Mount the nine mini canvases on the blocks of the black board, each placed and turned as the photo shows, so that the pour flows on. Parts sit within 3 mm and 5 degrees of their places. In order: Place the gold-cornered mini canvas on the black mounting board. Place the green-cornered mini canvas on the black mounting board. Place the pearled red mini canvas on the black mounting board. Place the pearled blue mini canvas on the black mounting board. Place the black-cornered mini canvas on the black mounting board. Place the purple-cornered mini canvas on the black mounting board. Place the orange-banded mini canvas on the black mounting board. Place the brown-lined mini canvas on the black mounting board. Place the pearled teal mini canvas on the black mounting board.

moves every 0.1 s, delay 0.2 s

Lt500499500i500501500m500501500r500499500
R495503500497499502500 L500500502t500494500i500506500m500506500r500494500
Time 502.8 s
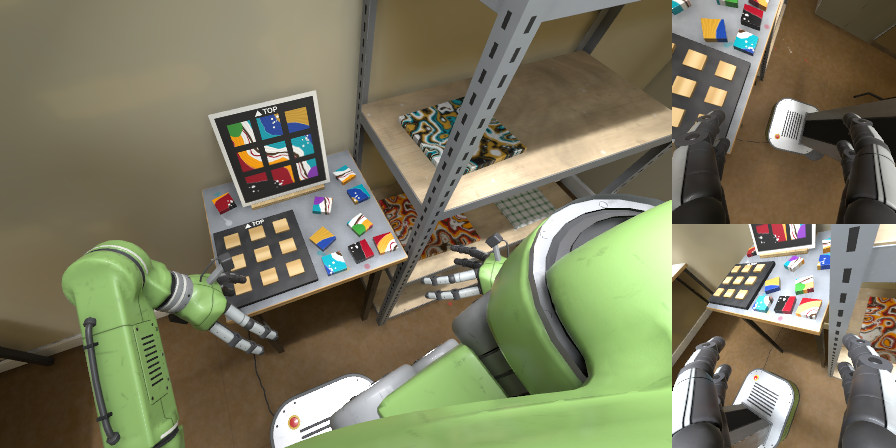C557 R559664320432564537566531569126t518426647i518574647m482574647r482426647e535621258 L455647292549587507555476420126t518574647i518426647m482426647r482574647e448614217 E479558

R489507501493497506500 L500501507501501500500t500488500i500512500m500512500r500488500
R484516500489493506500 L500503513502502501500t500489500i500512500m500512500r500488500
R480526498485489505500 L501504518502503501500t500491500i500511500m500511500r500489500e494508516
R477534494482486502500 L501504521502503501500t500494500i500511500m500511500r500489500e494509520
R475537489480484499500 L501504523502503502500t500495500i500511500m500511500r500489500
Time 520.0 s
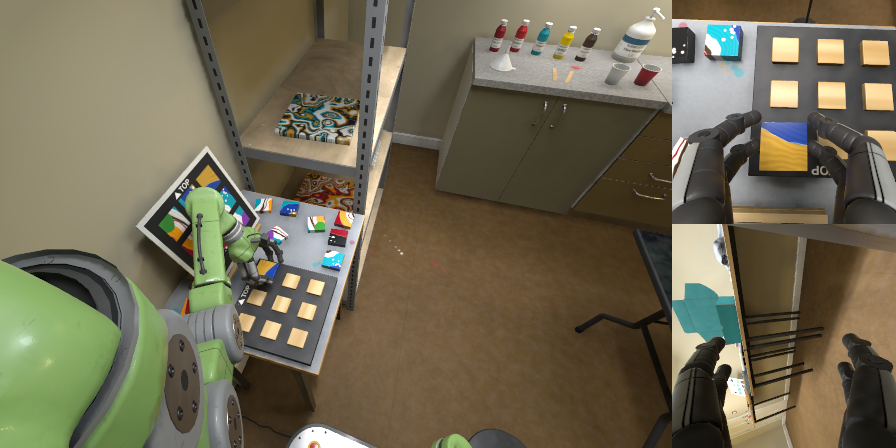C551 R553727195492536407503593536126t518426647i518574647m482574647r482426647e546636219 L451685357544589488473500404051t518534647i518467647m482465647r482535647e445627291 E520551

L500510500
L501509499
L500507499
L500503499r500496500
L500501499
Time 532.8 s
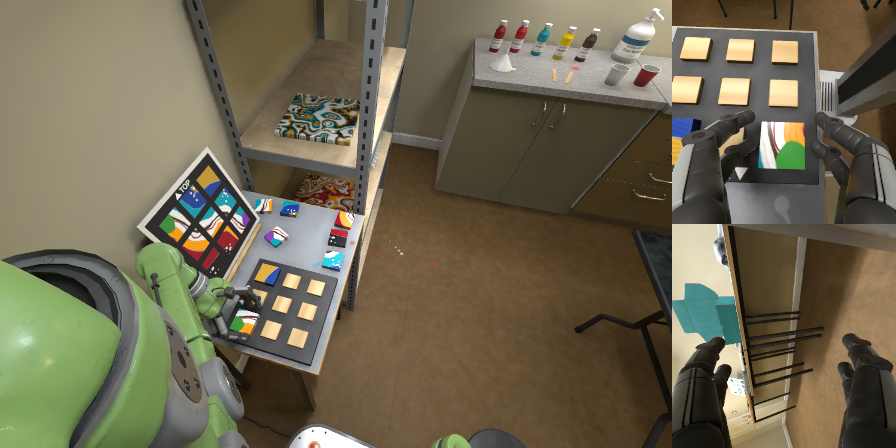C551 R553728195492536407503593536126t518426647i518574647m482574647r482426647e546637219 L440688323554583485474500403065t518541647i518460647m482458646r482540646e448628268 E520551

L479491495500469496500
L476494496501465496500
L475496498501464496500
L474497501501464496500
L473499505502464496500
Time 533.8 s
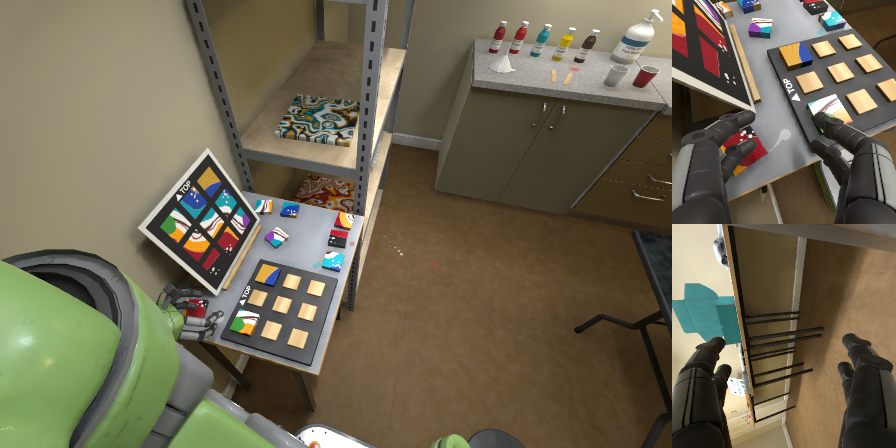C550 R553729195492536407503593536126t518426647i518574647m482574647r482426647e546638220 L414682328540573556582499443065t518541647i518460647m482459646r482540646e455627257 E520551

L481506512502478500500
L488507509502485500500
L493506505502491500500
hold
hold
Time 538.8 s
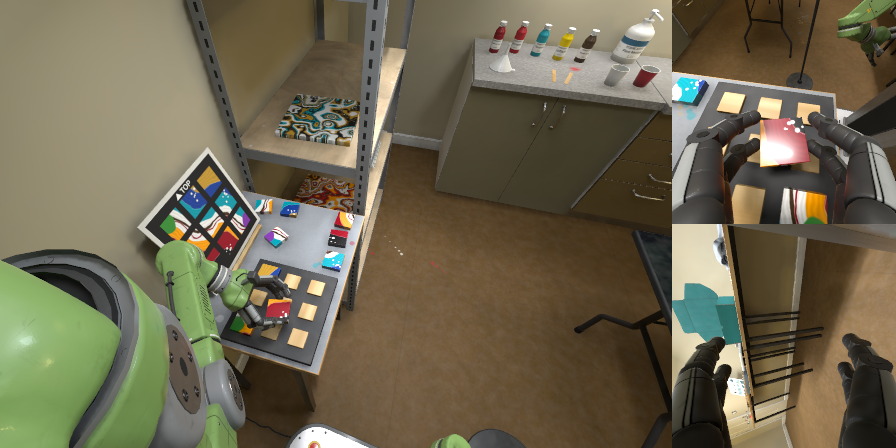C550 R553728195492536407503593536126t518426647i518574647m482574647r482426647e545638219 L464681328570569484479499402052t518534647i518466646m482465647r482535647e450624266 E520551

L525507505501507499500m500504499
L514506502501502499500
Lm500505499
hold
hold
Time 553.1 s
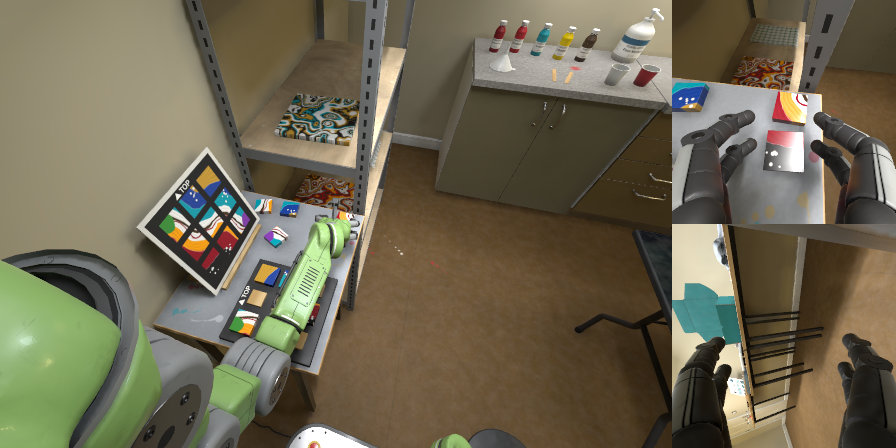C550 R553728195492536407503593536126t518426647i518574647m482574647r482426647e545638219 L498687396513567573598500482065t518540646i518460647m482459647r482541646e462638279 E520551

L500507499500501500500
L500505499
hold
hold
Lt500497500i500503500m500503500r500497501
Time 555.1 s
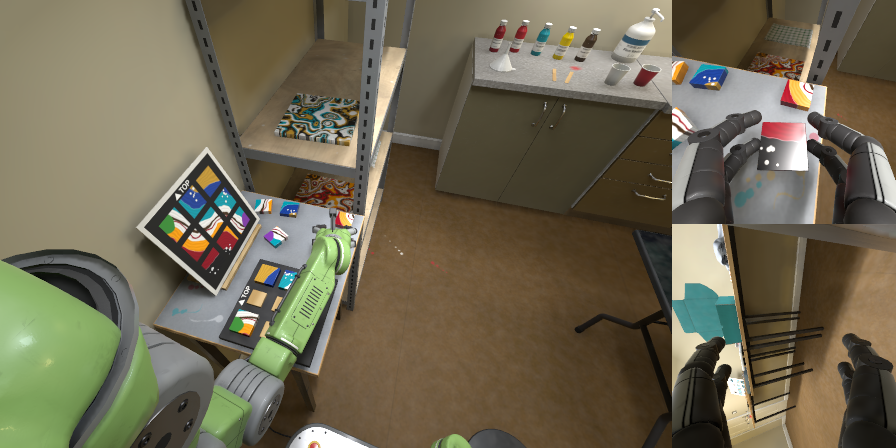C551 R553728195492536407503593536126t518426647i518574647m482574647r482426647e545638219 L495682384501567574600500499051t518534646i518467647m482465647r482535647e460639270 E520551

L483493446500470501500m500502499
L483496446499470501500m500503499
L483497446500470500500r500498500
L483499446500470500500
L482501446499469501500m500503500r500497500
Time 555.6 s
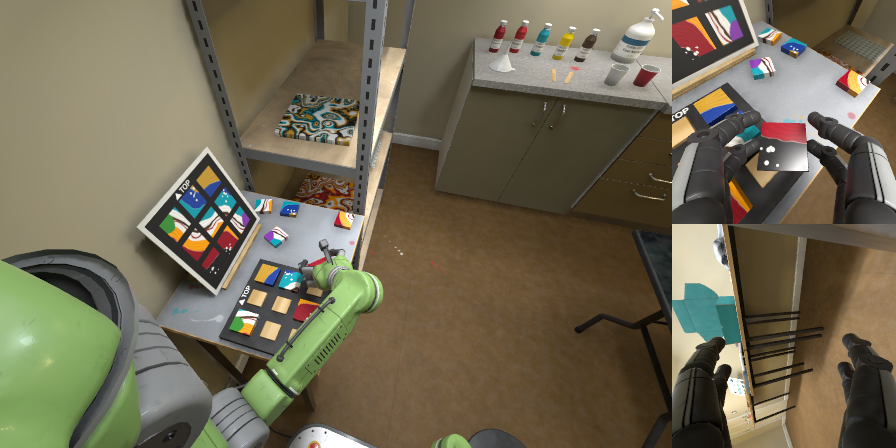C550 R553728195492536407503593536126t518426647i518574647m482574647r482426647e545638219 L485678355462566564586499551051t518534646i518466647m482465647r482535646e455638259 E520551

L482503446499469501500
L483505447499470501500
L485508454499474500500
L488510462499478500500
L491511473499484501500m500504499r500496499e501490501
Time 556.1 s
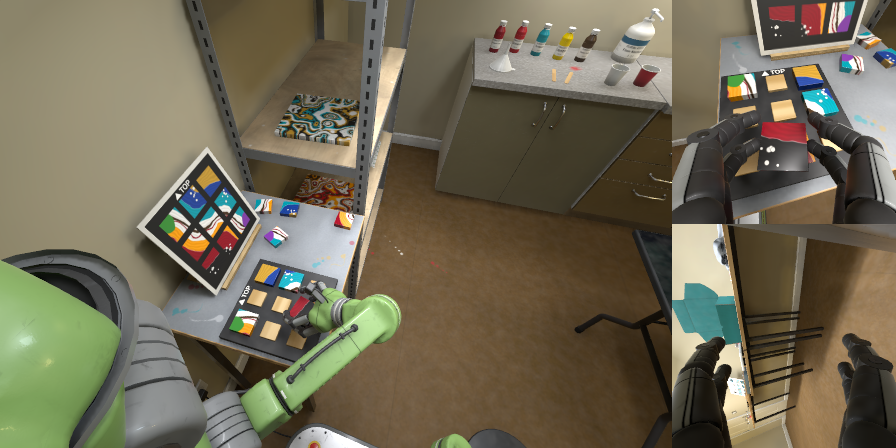C550 R553728195492536407503593536126t518426647i518574647m482574647r482426647e545638219 L474679325434566535547499588052t518534646i518466647m482465647r482535647e454635257 E520551

L494511484499491501500
L497507493499496500500
Lr500496500
L500500499500499500500m500504500
hold
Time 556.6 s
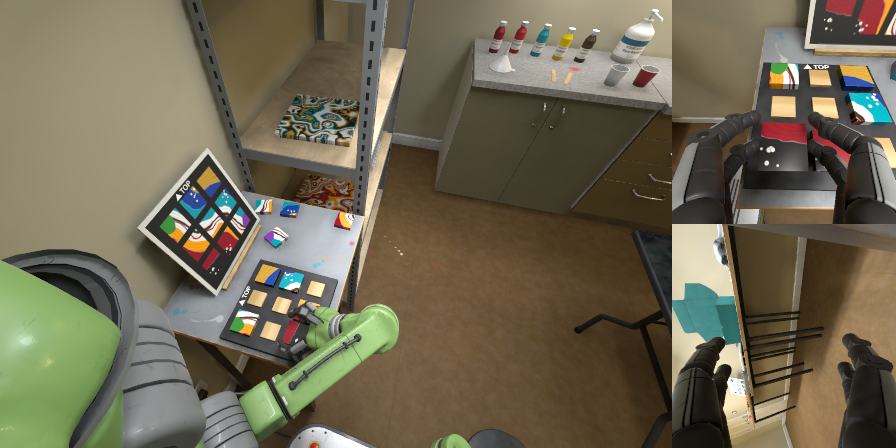C550 R553729195492536407503593536126t518426647i518574647m482574647r482426647e545638220 L470684314428566521528500596052t518534646i518466647m482465646r482534646e453633257 E520551

hold
L499505499501501499500e498499499
L498510498502501499500e496502497
L498510497503501499500m500505499e495505496
L499507498505500498500r500495499e494504496
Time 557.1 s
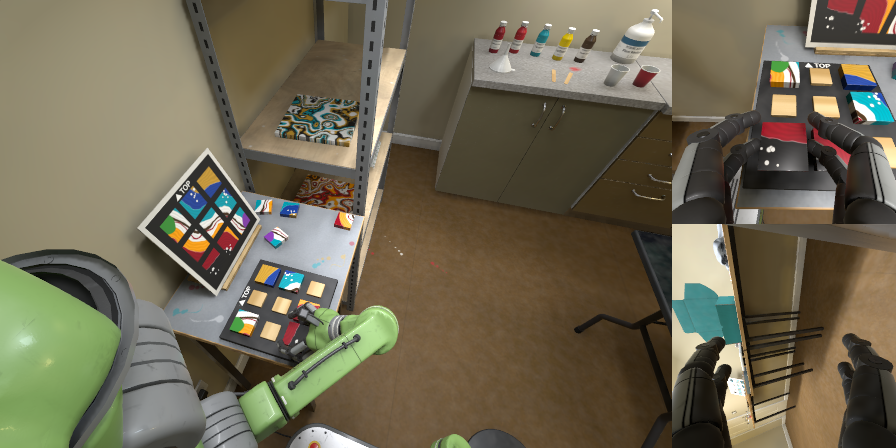C550 R553729195492536407503593536126t518426647i518574647m482574647r482426647e545638220 L470686314429566522528499596052t518534646i518466647m482465647r482534647e453632257 E520551

L499505497507500497500
L499503497508500498500
L499502498506500498500
L499501499503500499500
hold
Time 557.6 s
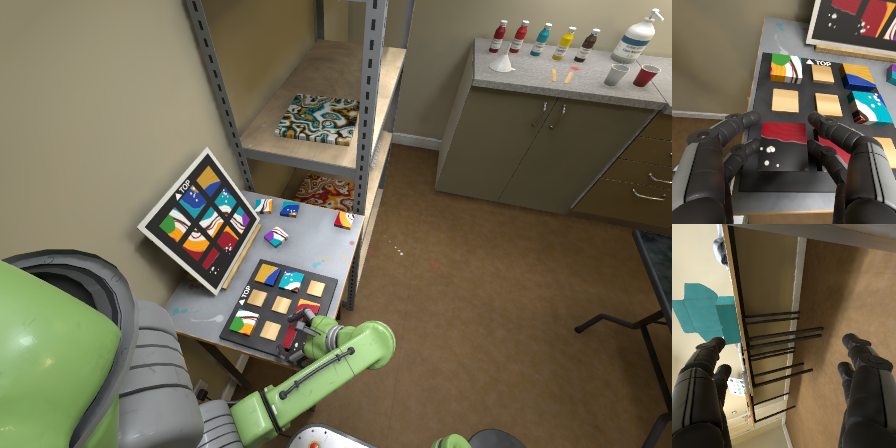C550 R553728195492536407503593536126t518426647i518574647m482574647r482426647e545638219 L470689313431566530528487595052t518534646i518466647m482466647r482534647e449634255 E520551

Lm500505500
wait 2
Lt500506500i500494500m500498500r500501500
L500500499t500507500i500493500m500496500r500503500
Li500494500m500495500r500503500
Lm500494500r500503500
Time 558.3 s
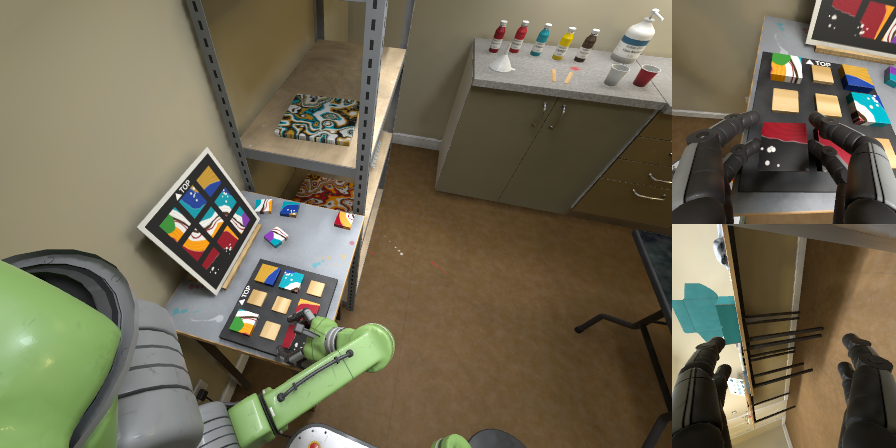C550 R553728195492536407503593536126t518426647i518574647m482574647r482426647e545638219 L470689313431566530528486595057t518536646i518464647m482466647r482536647e448634254 E520551

Lm500493500r500503500
Lm500493500
L499500499m500493500r500502500
L499499498m500493500
L499497498r500502500
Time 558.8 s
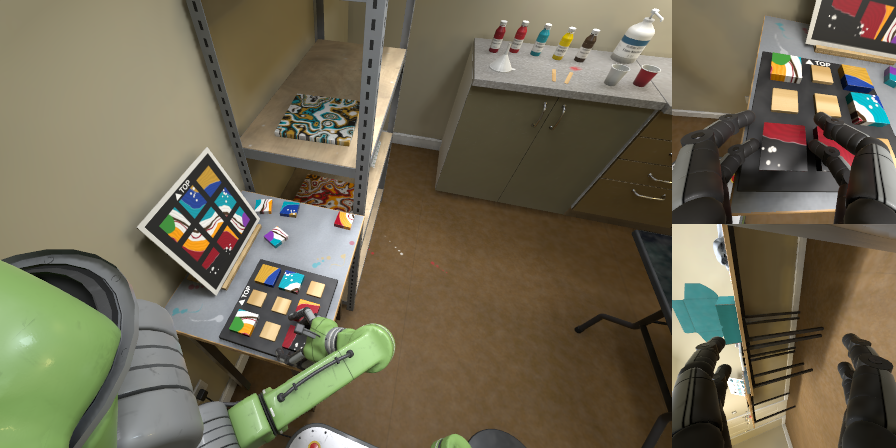C550 R553728195492536407503593536126t518426647i518574647m482574647r482426647e545638219 L470689313431566530528486595065t518541646i518460647m482462646r482539647e448634254 E520551

L499494499
L499489501m500501500
L499484505500501500500m500503500
L496484515500503501500
L492487528499505501500
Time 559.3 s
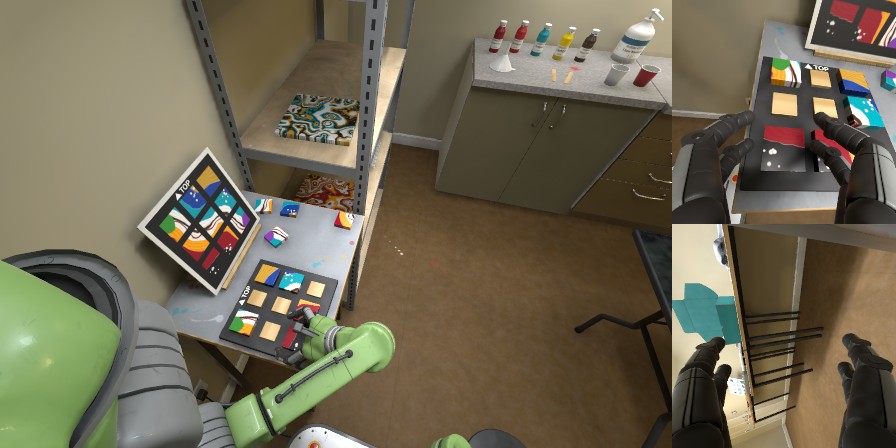C550 R553728195492536407503593536126t518426647i518574647m482574647r482426647e545638219 L470685313431566531528485595065t518541646i518460647m482457646r482540647e448633254 E520551

L489489539498506502500
L488492545499507502500
L488495548499508502500
L487496548499508502500
L487497548499508502500
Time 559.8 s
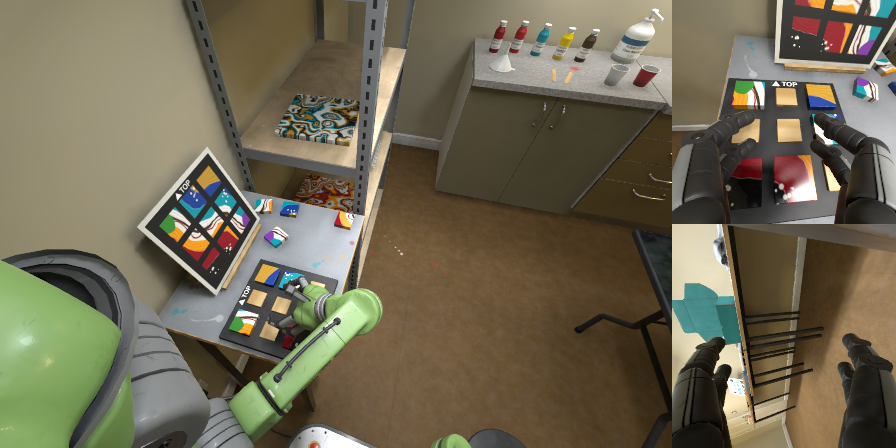C550 R553728195492536407503593536126t518426647i518574647m482574647r482426647e545638219 L465679332433565536538489592065t518541646i518460647m482459646r482540647e451634255 E520551

L487498548499509502500
L487499548499509502500
L487501547499509502500
L488501548499509502500
L487502548500508502500
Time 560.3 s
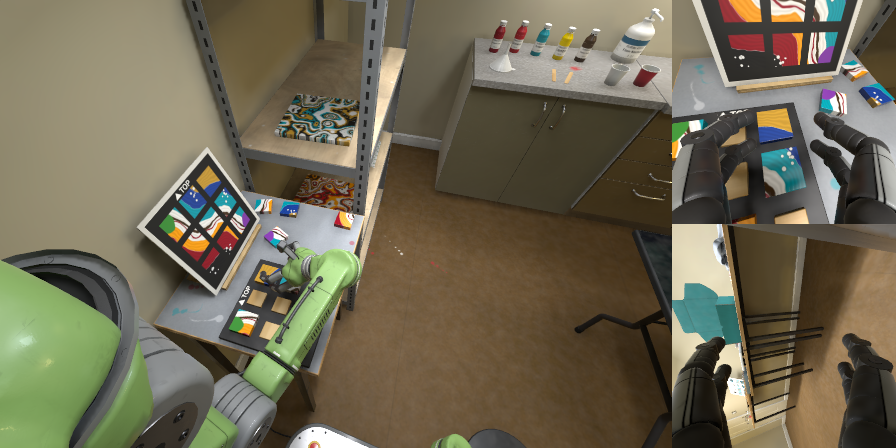C550 R553728195492536407503593536126t518426647i518574647m482574647r482426647e545638219 L458678359436564543551494586065t518541646i518460647m482459646r482540647e458636264 E520551

L487503547500508502500
L488505547499509502500
L489507544499508502500
L490508538500507502500
L492509528500505501500
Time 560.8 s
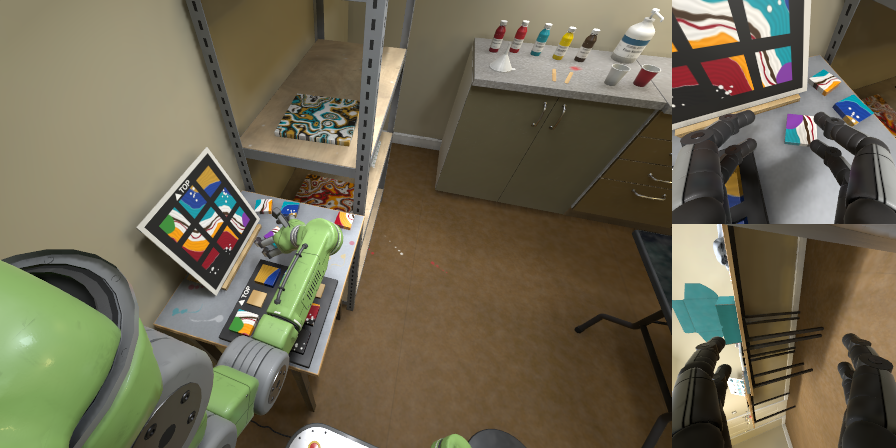C550 R553728195492536407503593536126t518426647i518574647m482574647r482426647e545638219 L451680385440562550563499577065t518541646i518460647m482459646r482540647e462635279 E520551

L495509516500504500500
L498507508
L500503502501501500500
hold
hold
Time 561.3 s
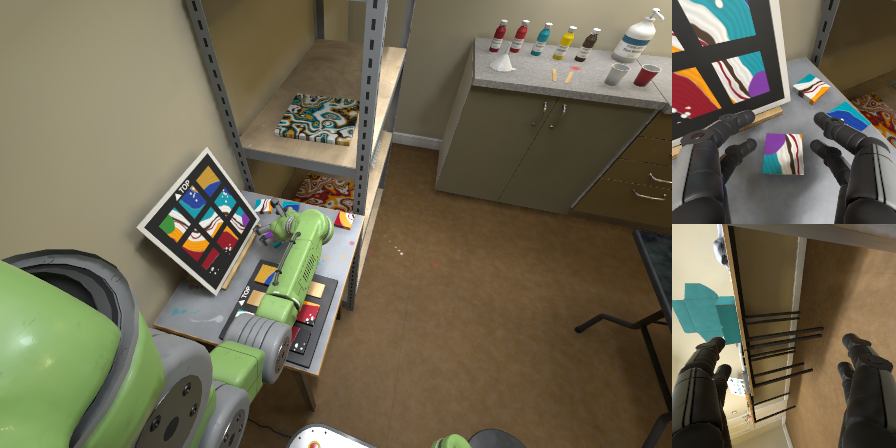C551 R553728195492536407503593536126t518426647i518574647m482574647r482426647e545638219 L448685396443562554568500573065t518541646i518460647m482459646r482540647e463634289 E520551

hold
L500510499
L500520499
L500519499
L500512499
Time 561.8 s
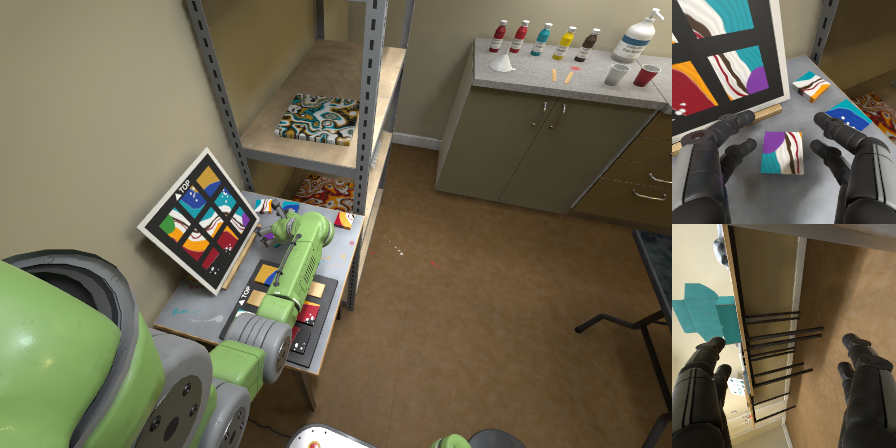C550 R553728195492536407503593536126t518426647i518574647m482574647r482426647e545638219 L448688396442562554568500573065t518541646i518460647m482459646r482540647e463634290 E520551

L500508499
L500504499
hold
L500500499
hold
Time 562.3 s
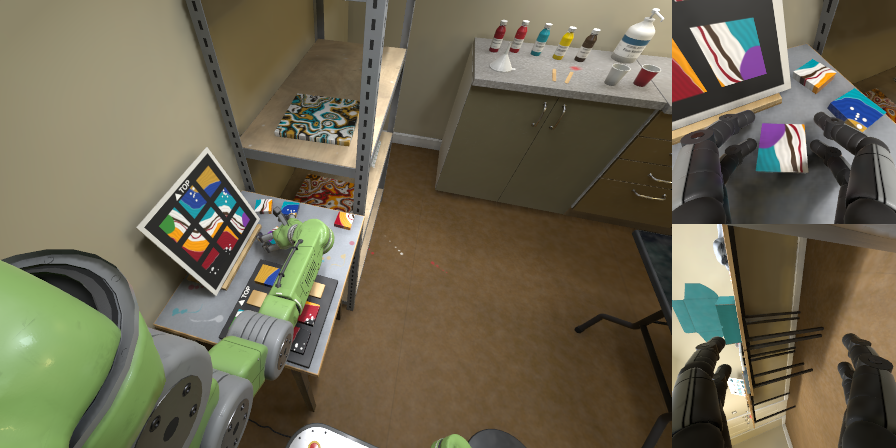C551 R553728195492536407503593536126t518426647i518574647m482574647r482426647e545638219 L448694396443561554569500573065t518541646i518460647m482459646r482540647e464635291 E520551

hold
Lt500497500i500503500m500503500r500497500
Lt500495500i500505500m500505500r500495500
hold
Lt500496500i500505500m500505500r500495500
Lt500490499i500514498m500514498r500486498
Lt500479495i500529492m500530492r500470492
Lt500475492i500535487m500536487r500463487
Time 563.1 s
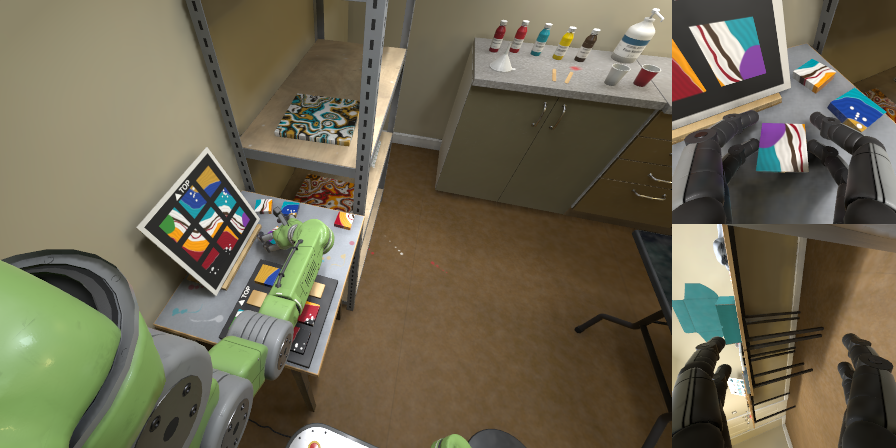C551 R553728195492536407503593536126t518426647i518574647m482574647r482426647e545638219 L448694396443561554569500573055t518536646i518464647m482464646r482536647e464635291 E520551

L500497499t500507501i500490502m500499500r500501500
L500493499m500499501r500501500
L500484498500502500500m500499501
L501477496501504501500
L505474490503512503500r500499500
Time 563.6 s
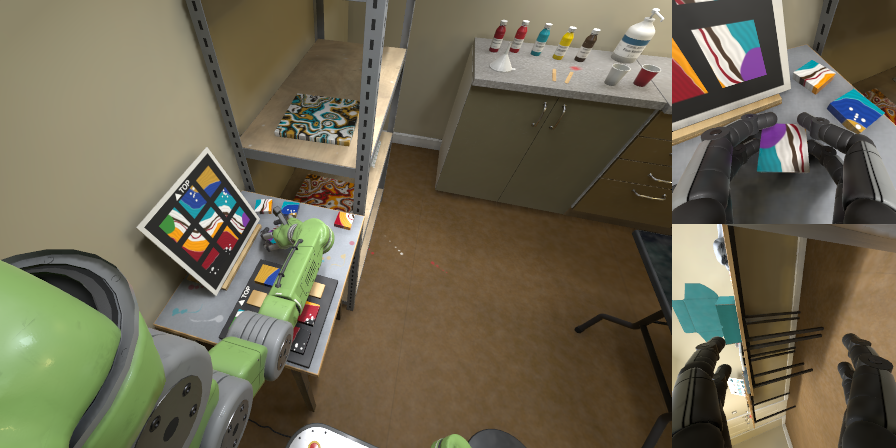C551 R553728195492536407503593536126t518426647i518574647m482574647r482426647e545638219 L448693396443561554569500573034t518527645i518477645m482465646r482535646e464635290 E520551

L508475485507520505500
L509481482512523508500m500502500r500498500
L508487483516523510500
L508492484518522509500
L508494485520521507500
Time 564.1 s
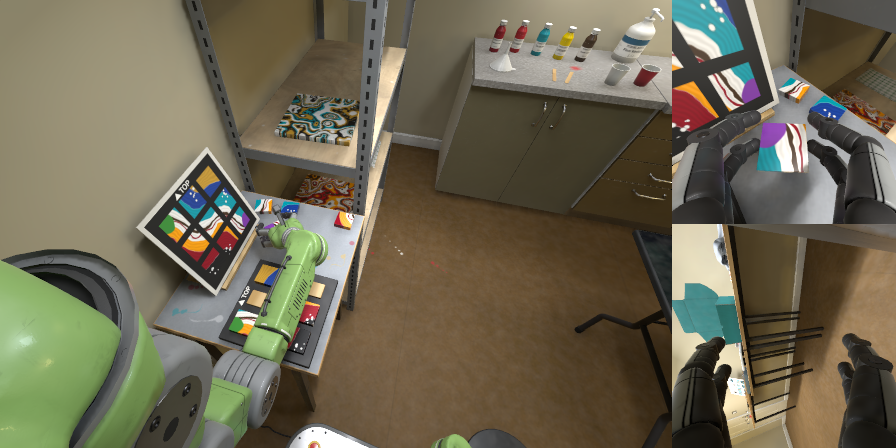C550 R553728195492536407503593536126t518426647i518574647m482574647r482426647e545638219 L452680391455551573585500552051t518533646i518466647m482465647r482535646e458639272 E520551

L509495485519522506500m500503499r500498500
L510496485517523504500r500497500
L508499487510518502500
L505500491504512500500
L503498495502509500500
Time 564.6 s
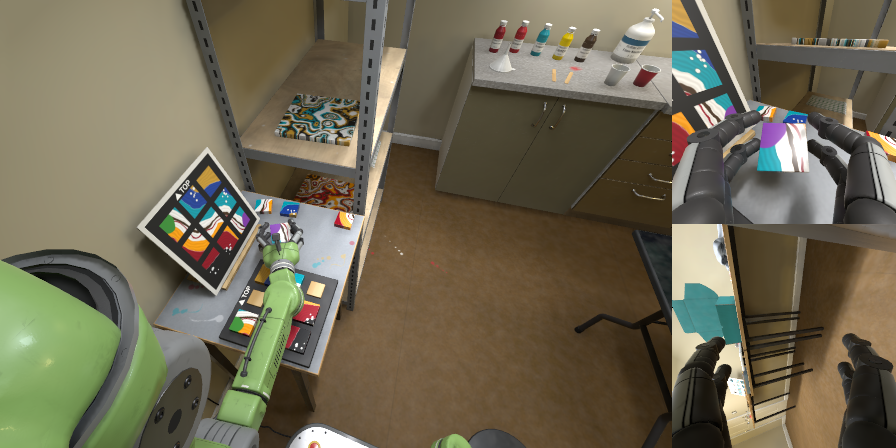C550 R553728195492536407503593536126t518426647i518574647m482574647r482426647e545638219 L457675384487518597599500514051t518533646i518466647m482466647r482535647e453644250 E520551

L503500495501508500500m500503500
L503501495500507500500r500496500
L503498495501507500500
L502497495502508500500
L504495492501514500500m500504500
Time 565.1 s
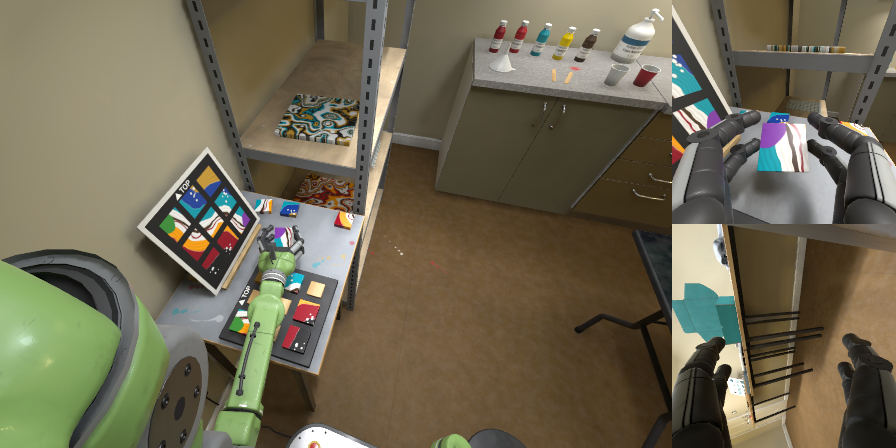C550 R553728195492536407503593536126t518426647i518574647m482574647r482426647e545638219 L460676381504515599600500496051t518533646i518466647m482465647r482535647e454646244 E520551

L508494487499522500500
L510497483495526501500
L511498483493528503500r500496499
L511499484491528505500
L510498485490527506500m500505499
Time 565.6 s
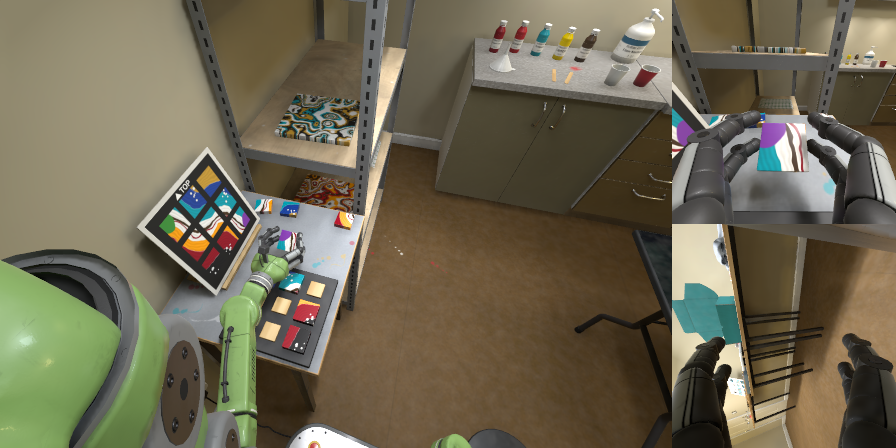C550 R553728195492536407503593536126t518426647i518574647m482574647r482426647e545638219 L464673375535516592593500465051t518533646i518466647m482465647r482534647e457647243 E520551

L510499485490527508500
L511500485491528509500
L511500485491528510500
L511500485492528511500r500495499
L512501486494528511500
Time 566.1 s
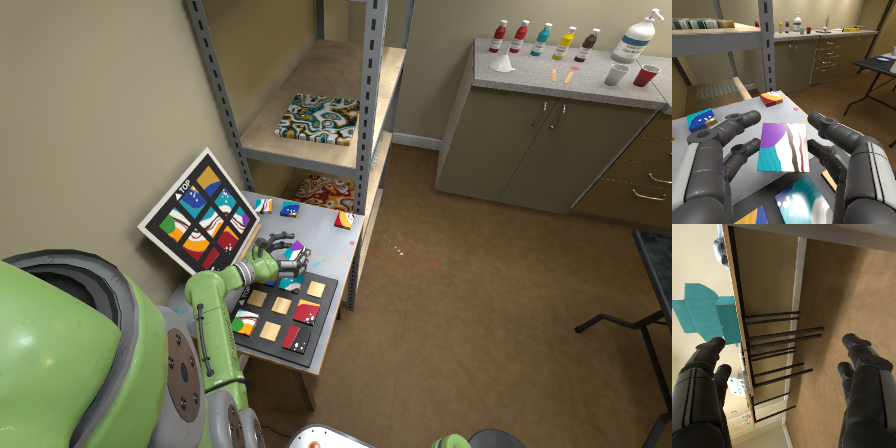C550 R553728195492536407503593536126t518426647i518574647m482574647r482426647e545638219 L471673365572536560564501423051t518533646i518466647m482466647r482535647e455648256 E520551

L514502485495529511500
L515504484497531510500
L516506483498532508500
L515508484499529506500m500505499
L513511486500526504500e500496525
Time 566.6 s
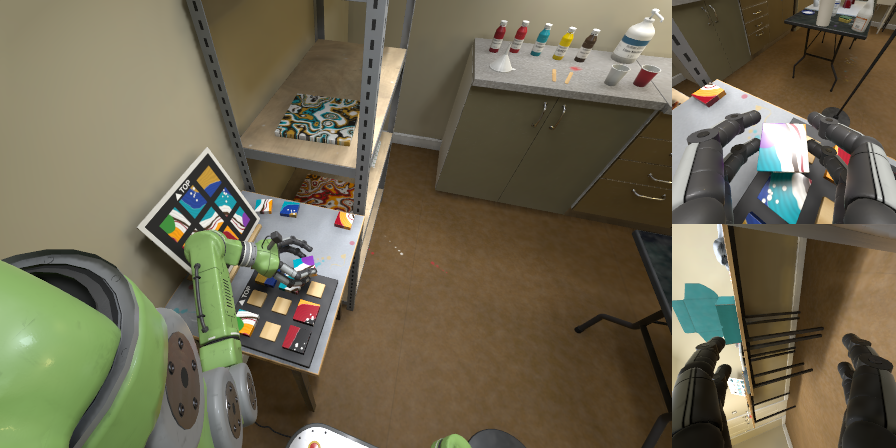C550 R553728195492536407503593536126t518426647i518574647m482574647r482426647e545638219 L478676355582556513515501401051t518533646i518466647m482466647r482534646e449646273 E520551

Re501499503 L510512489500520502500e501497520
L507513492500513501500r500495499e501497512
L504510496500506500500e501498507
L502504498499502500500r500494499e500500503
L500500498
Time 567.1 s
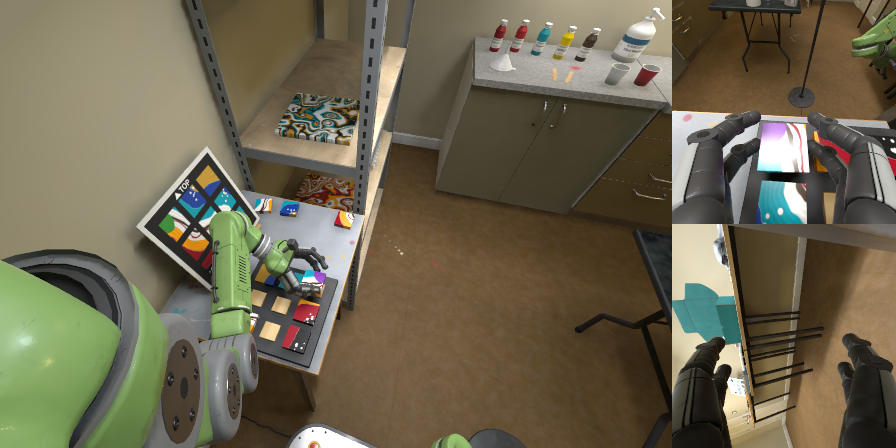C551 R553727195492536407503593536126t518426647i518574647m482574647r482426647e545637219 L484682347576562479473500404051t518533646i518466647m482466647r482534646e449643284 E520551

Lr500494500
hold
hold
L501502499
L502508498m500506499r500494499
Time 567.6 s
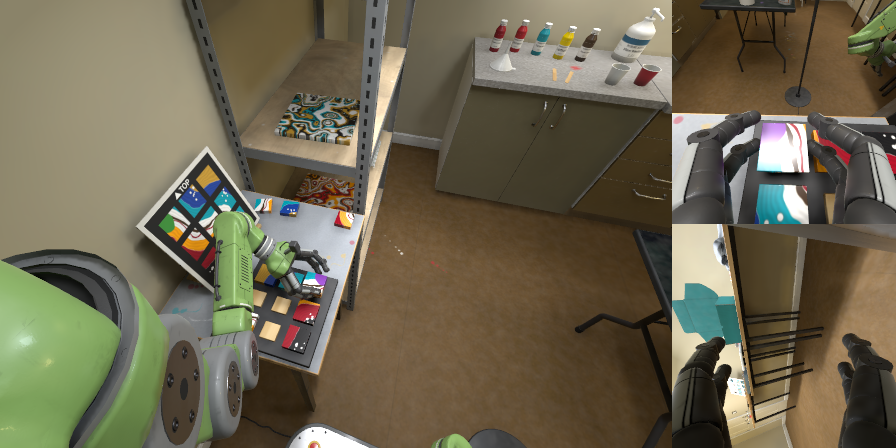C550 R553727195492536407503593536126t518426647i518574647m482574647r482426647e545637219 L484683347576561477472499404051t518533646i518466647m482466647r482534647e450642285 E520551

L502510498498501500500
L501508499496501501500
L501505500495500502500
L501503501493499503500
L501502501494500502500
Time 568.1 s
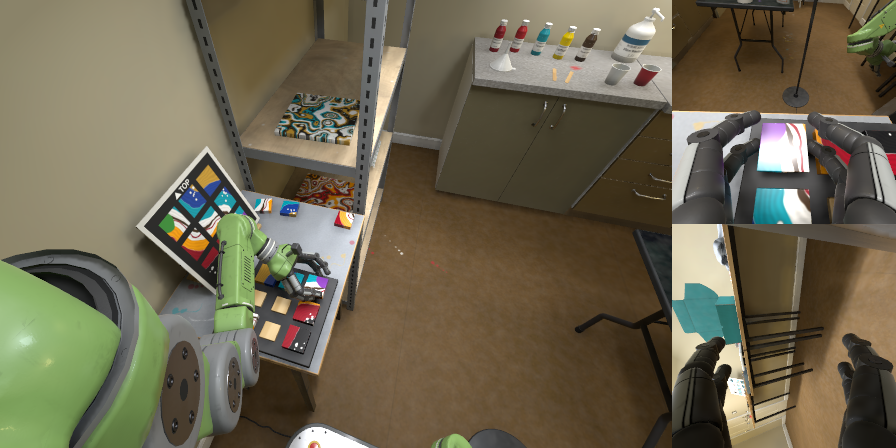C550 R553727195492536407503593536126t518426647i518574647m482574647r482426647e545637219 L485687347575561474471496404051t518533646i518466647m482466647r482534647e450642287 E520551

L500501500496500501500
L500500499
hold
L500499499
Lr500494498
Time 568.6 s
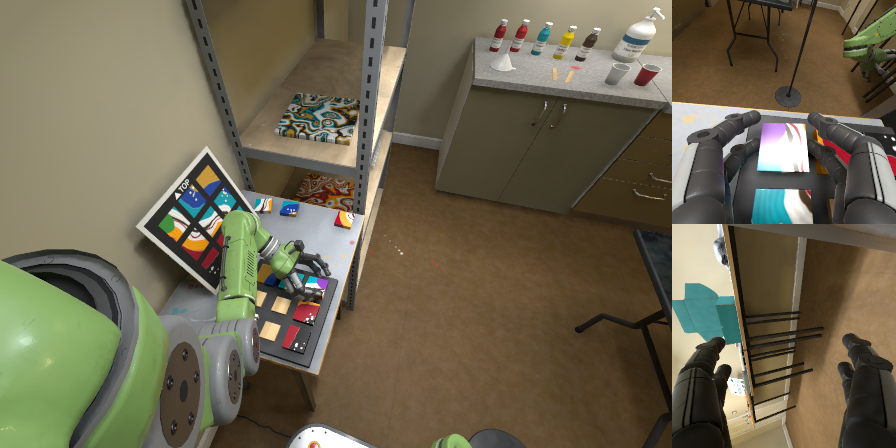C551 R553727195492536407503593536126t518426647i518574647m482574647r482426647e545637219 L485688347574560469471487405051t518533646i518466647m482466647r482534647e450641291 E520551

Lt500501500i500499500r500495498
Lt500507501i500494500m500499500r500501499
Li500493500m500498500r500502500
L500499500t500505500m500497500r500503500
Lm500497500r500503500
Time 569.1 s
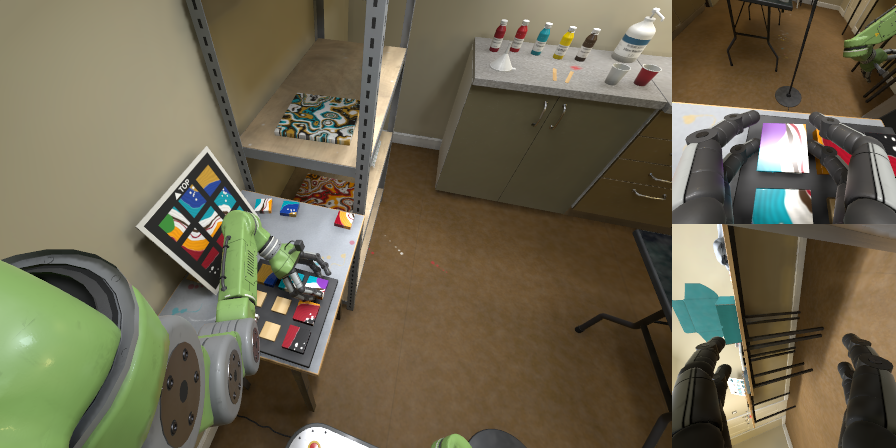C551 R553727195492536407503593536126t518426647i518574647m482574647r482426647e545637219 L485688347574561470471487405057t518537647i518464647m482465647r482535646e450641291 E520551

Li500499500m500496500r500504500
hold
hold
L501498500m500498500
L501495500
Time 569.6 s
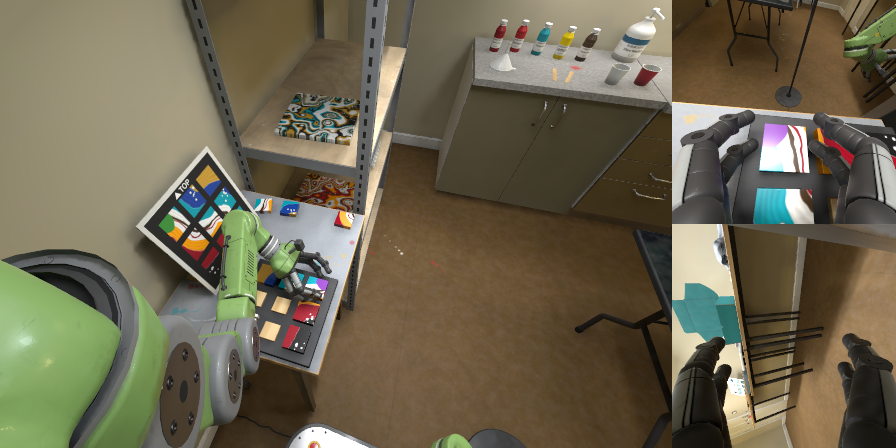C551 R553727195492536407503593536126t518426647i518574647m482574647r482426647e545637219 L485688348574561470471487405064t518540646i518460647m482461646r482539646e450640291 E520551

L500492500
L501488502500498500500
L502483505501496500500
L505483513501490500500
L508487524501481500500
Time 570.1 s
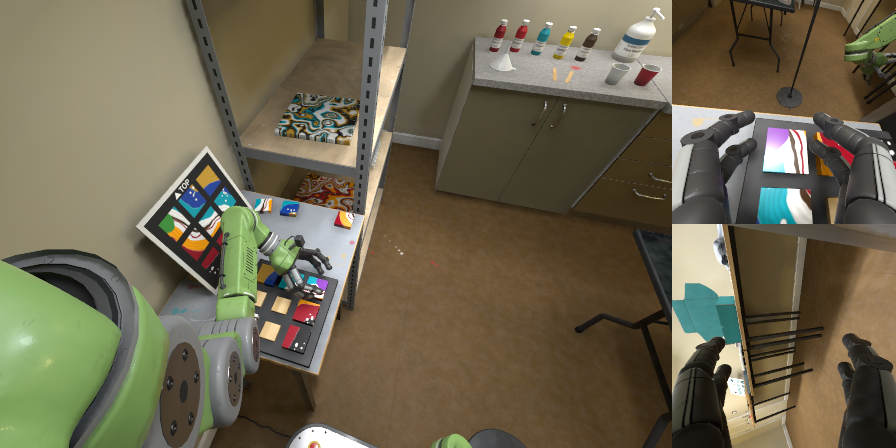C551 R553727195492536407503593536126t518426647i518574647m482574647r482426647e545637219 L485684349574561471474487404064t518540646i518460647m482460646r482540646e450640291 E520551

L510491532502476500500
L511493537503473500500
L512495539503471500500
L513497538503470501500
L513498538503470501500
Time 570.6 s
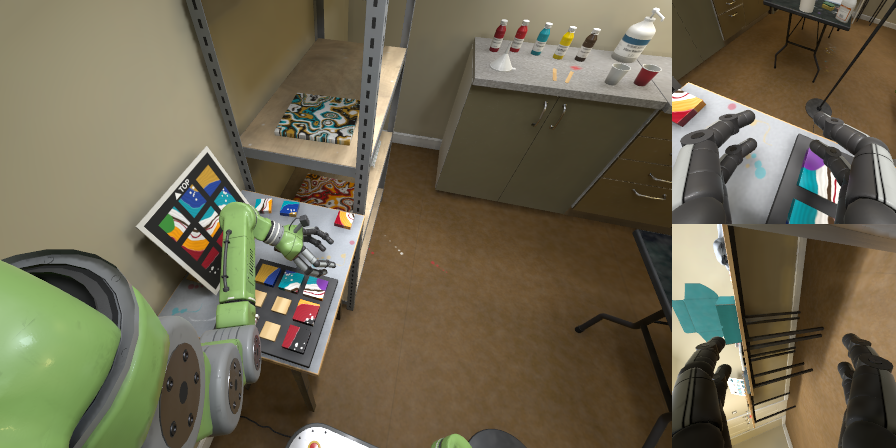C551 R553727195492536407503593536126t518426647i518574647m482574647r482426647e545637219 L491678366579561503513490401064t518540646i518460647m482460646r482540646e450641288 E520551

L513499538504470501500
L514500538503470502500
L514502539502470502500
L514502540503470502500
L514504540503470503500
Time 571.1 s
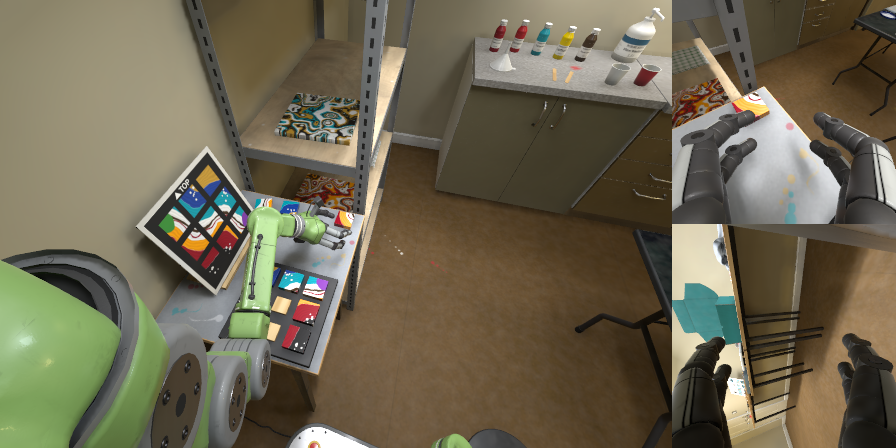C550 R553727195492536407503593536126t518426647i518574647m482574647r482426647e545637219 L498678389563563546563494422064t518540646i518460647m482460646r482540646e455643283 E520551

L514505536502472503500
L512506531502476502500
L510507523502482502500
L507508514501488501500
L503507506
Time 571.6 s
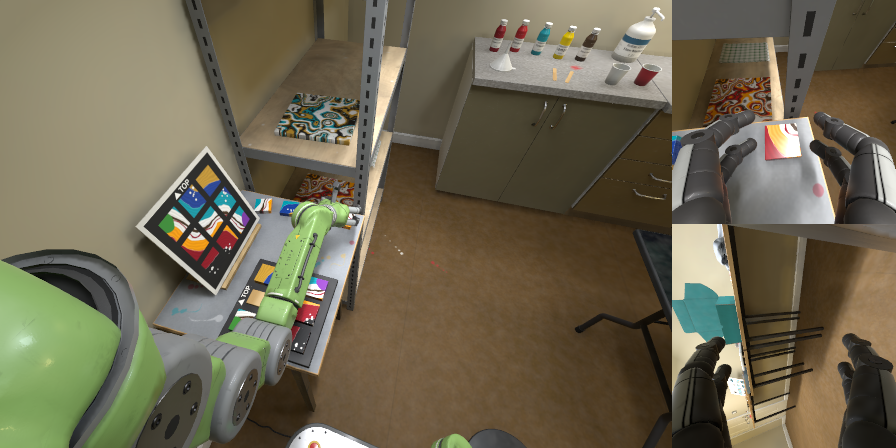C551 R553727195492536407503593536126t518426647i518574647m482574647r482426647e545637219 L504681410531563571592499461064t518540646i518460647m482460646r482540646e463640290 E520551

L500503501500498501500
hold
hold
L500501499
L500511501500499500500
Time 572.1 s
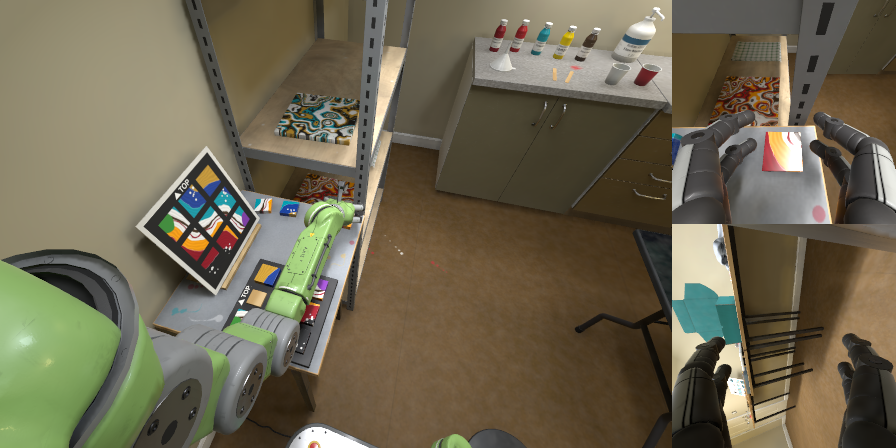C551 R553727195492536407503593536126t518426647i518574647m482574647r482426647e545637219 L505684413524563574595500469065t518540646i518460647m482460646r482540646e466639293 E520551

L499520502
L499519501
L499513499
L499507498
L499504498
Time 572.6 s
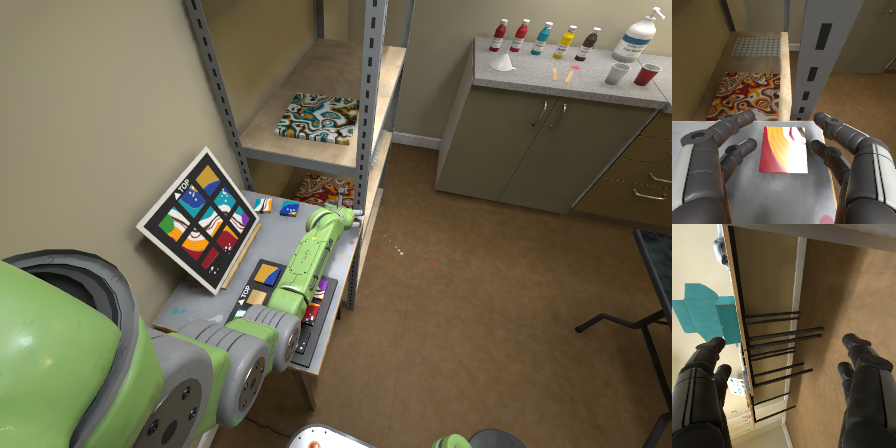C551 R553727195492536407503593536126t518426647i518574647m482574647r482426647e545637219 L505691414523563574595500470065t518540646i518460647m482460646r482540646e466638295 E520551

L500501499
L500500500
hold
hold
Lt500497500i500503500m500503500r500497500
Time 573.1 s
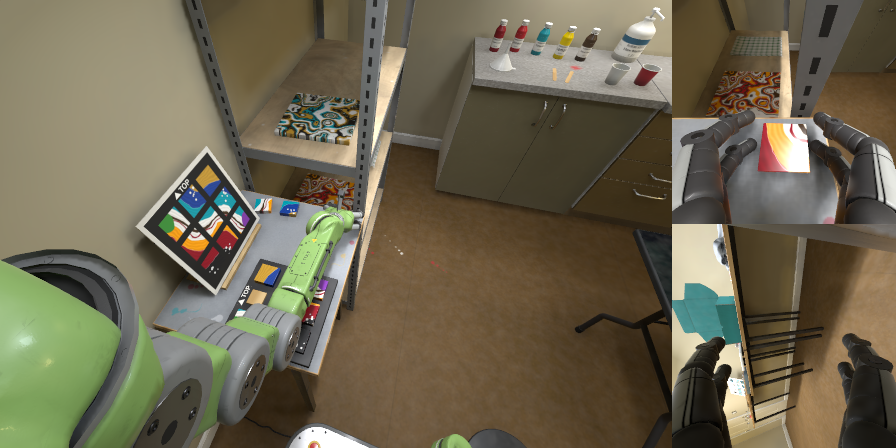C551 R553727195492536407503593536126t518426647i518574647m482574647r482426647e545637219 L504693414523563574595500470065t518540646i518460647m482460646r482540646e466638295 E520551

Lt500495500i500505500m500505500r500495500
hold
Lt500499500i500501500m500501500r500500501
Lt500491499i500513498m500513498r500487498
Lt500498500i500502500m500502500r500498500
Lt500493499i500511498m500511498r500489498
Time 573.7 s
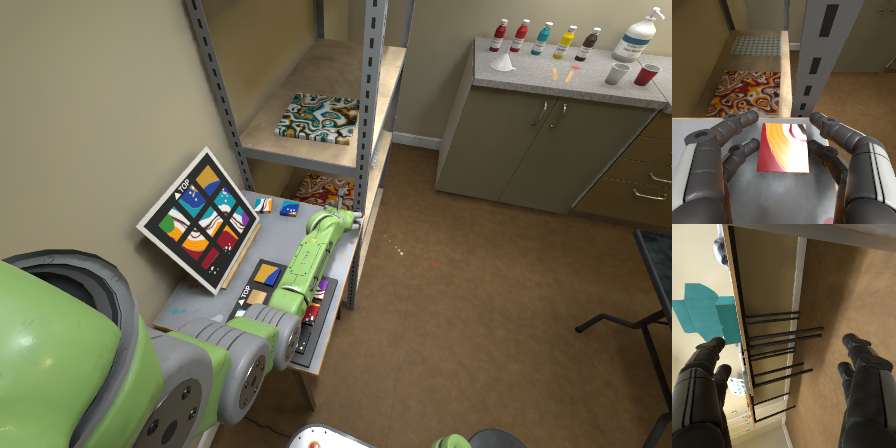C551 R553727195492536407503593536126t518426647i518574647m482574647r482426647e545637219 L504693414523563574595500470056t518536646i518464647m482464646r482536646e466638295 E520551

Lt500503501i500496501m500501501r500500501
hold
L500497499
L499493498
L498486497499503500500r500498500
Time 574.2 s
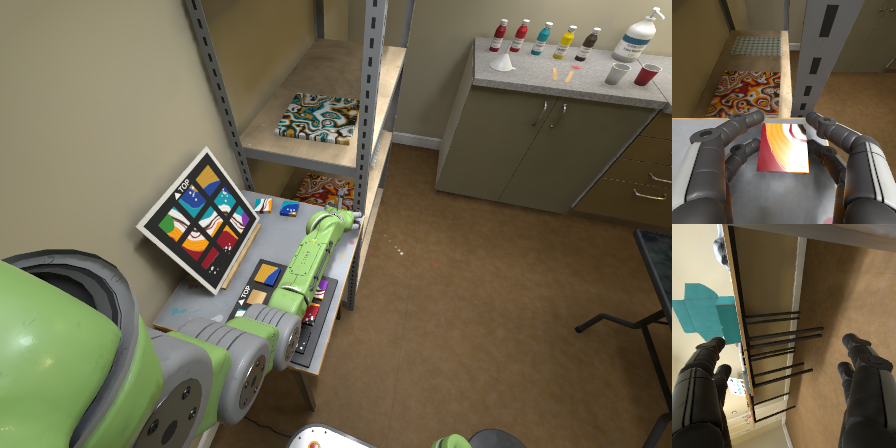C551 R553727195492536407503593536126t518426647i518574647m482574647r482426647e545637219 L504693414523563574595500470048t518533647i518469646m482465647r482535647e466638295 E520551

L496480495497507501500m500502499r500498499
L493480490494514503500r500497499
L490483485491522504500
L488486482490529506500
L487489480489532508500m500503500
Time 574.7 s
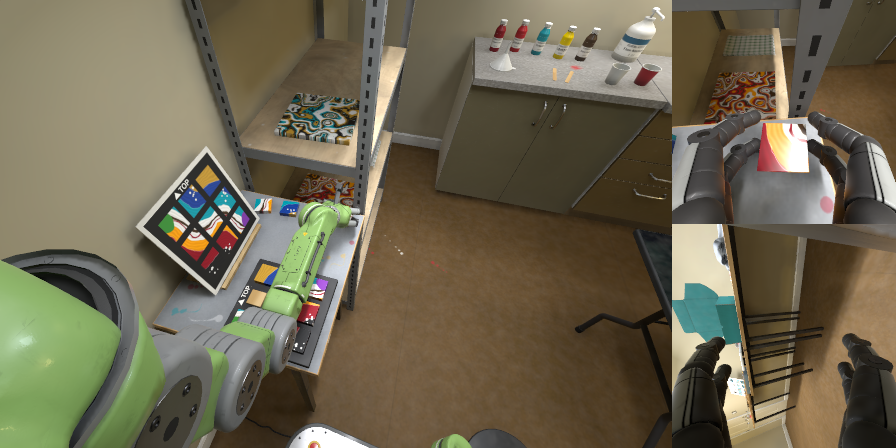C551 R553727195492536407503593536126t518426647i518574647m482574647r482426647e545637219 L503686411530567568591501459052t518534647i518466647m482465647r482535647e464638294 E520551

L487491479489534510500r500497500
L487492478491535511500
L487493476492536512500m500503499
L487493476494536513500
L486494475496538513500m500504499
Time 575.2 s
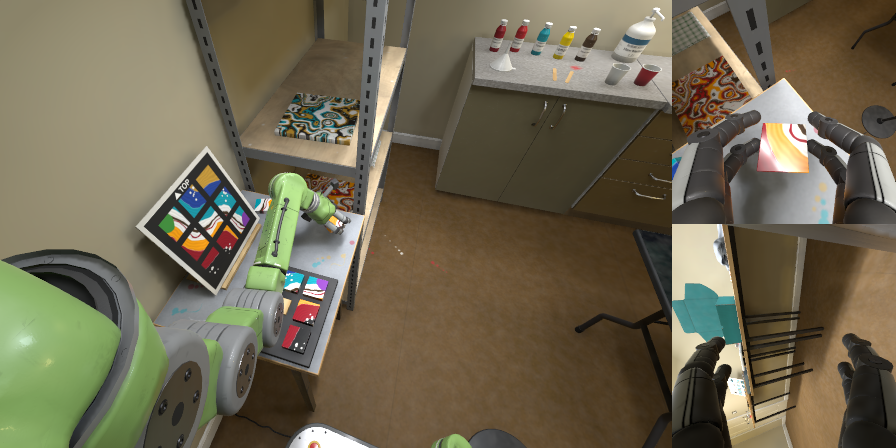C551 R553727195492536407503593536126t518426647i518574647m482574647r482426647e545637219 L497681399547583530552501415052t518534647i518466647m482465647r482535647e459633303 E520551

L486494473497539513500
L486495472499541512500r500496499e504495508
L485496470501543511500e505500501
L485496469502544509500e505503494
L485497468503545507500m500504500e504505490
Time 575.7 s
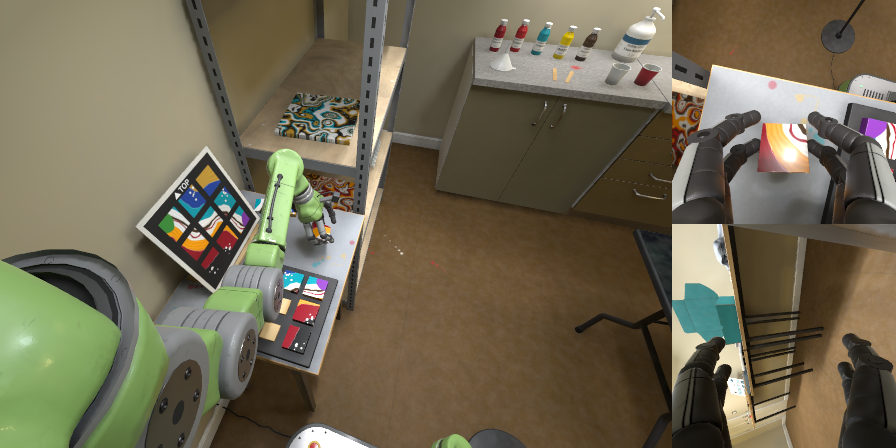C551 R553727195492536407503593536126t518426647i518574647m482574647r482426647e545636219 L489678384534594495483501402052t518534647i518466647m482466646r482535647e460627311 E520551

L484498467502546505500e503507487
Re500501501 L484498468501545503500r500496500e502504485
L485499471500542501500
L487500472498539500500r500495500
L487500471496540501500r500495499
